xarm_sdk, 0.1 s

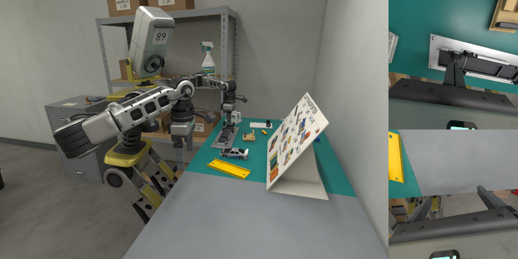R 302 -355 969, 0 0 -100, 0 -100 0, 110. L 404 266 858, 0 0 -100, -14 -99 0, 1. Base. Camera 460 -941 1294, -20 91 -37, 98 20 -4
right.set_servo_cartesian([301.7, -354.8, 968.9, 179.9, 0.0, 0.1])
right.set_gripper_position(850)
left.set_servo_cartesian([404.4, 266.2, 858.3, -179.8, 0.1, -7.8])
left.set_gripper_position(9)
base.move(0.0, 0.0, 0.0)

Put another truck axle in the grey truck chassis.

right.set_servo_cartesian([301.6, -354.8, 968.8, 179.9, 0.0, 0.1])
left.set_servo_cartesian([404.4, 266.2, 851.3, -179.8, 0.1, -7.7])
left.set_gripper_position(1)
base.move(-0.1, 0.0, 0.0)
